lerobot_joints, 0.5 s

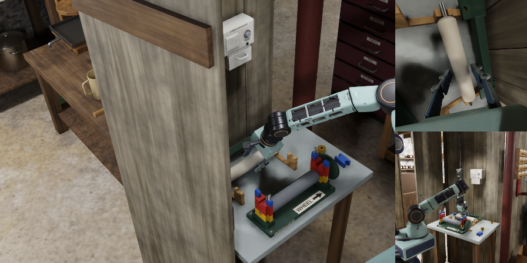R joints 26 62 63 93 -86 47 -30, 678 141 810, 45 7 -89, 88 13 45, 58. Torso joints 270. Base. Camera -433 871 2114, 69 -32 -65, -48 -87 -8
{"j1.pos": 26.4, "j2.pos": 62.4, "j3.pos": 62.5, "j4.pos": 93.4, "j5.pos": -86.5, "j6.pos": 47.4, "j7.pos": -30.1, "grip.pos": 42, "t1.pos": 270.0, "forward.pos": 0.0, "left.pos": 0.0, "turn_left.pos": 0.0}

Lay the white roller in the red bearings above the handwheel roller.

{"j1.pos": 25.8, "j2.pos": 63.0, "j3.pos": 61.5, "j4.pos": 93.1, "j5.pos": -87.8, "j6.pos": 46.4, "j7.pos": -29.1, "grip.pos": 13, "t1.pos": 270.0, "forward.pos": 0.1, "left.pos": -0.2, "turn_left.pos": 0.0}
